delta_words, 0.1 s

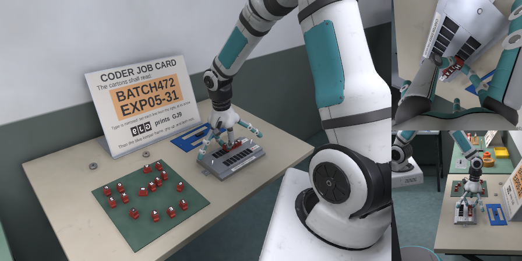R 141 553 773, 22 97 1, -34 6 94, 84, tips 0 -17 147, 112 -36 129, 9 13 148, -69 95 129, -112 -36 129. Camera 604, 3 55 84, 100 -6 0

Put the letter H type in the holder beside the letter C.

R down 3 close 2t500501500i500500500m499498499r500500500l500500500
